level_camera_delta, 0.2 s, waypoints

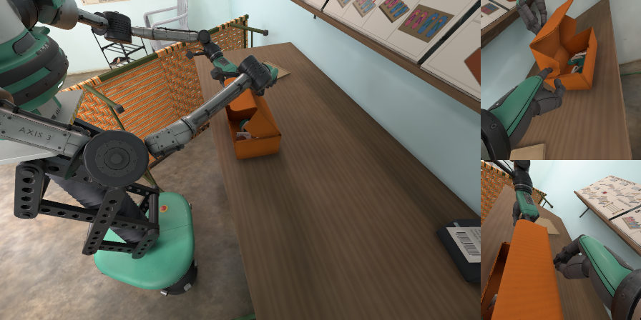R 46 383 632, 9 94 33, 21 -34 92, 0, tips 16 46 123, 24 51 126, 6 48 124, -10 41 61, -22 40 55. L -66 486 813, 12 98 -13, -71 17 68, 0, tips 38 -83 86, 26 -143 97, 5 -41 64, -10 -38 58, -21 -37 55. Base. Camera 1369, -3 75 66, 100 4 0

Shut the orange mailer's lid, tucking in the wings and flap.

R497502500500501500500t501512495i498491496m499494497r500500499l500501499 L492499495500501500500t500500500i500500500m500500500r500499500l500500500 B500500500
